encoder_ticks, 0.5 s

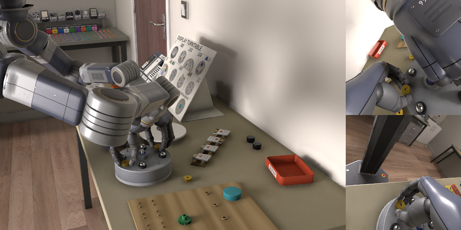R joints 24 73 -98 79 112 -81 -95, 374 -33 66, 0 0 -100, -84 54 0, 18, tips 16 31 124, 24 65 126, 6 62 125, -10 43 55, -22 42 50. L joints 43 49 -87 101 40 -64 16, 474 50 65, 0 0 -100, -78 63 0, 18, tips 16 -31 124, 24 -65 126, 6 -63 125, -10 -43 56, -22 -42 51. Torso joints 588. Base. Camera 344 -1062 596, 15 92 -36, 99 -17 -2
2318,2877,938,2951,3317,1125,964,18,16,31,124,24,65,126,6,62,125,-10,43,55,-22,42,50,2539,2603,1058,3202,2502,1321,2232,18,16,-31,124,24,-65,126,6,-63,125,-10,-43,56,-22,-42,51,588,0,0,2048

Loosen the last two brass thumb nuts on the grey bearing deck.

2513,2874,861,3172,3164,1452,1478,26,16,26,124,24,68,126,6,67,124,-10,41,61,-21,40,55,2473,2728,1091,2992,3019,1310,1510,25,16,-28,124,24,-69,126,6,-67,125,-10,-43,56,-21,-41,51,588,0,0,2048
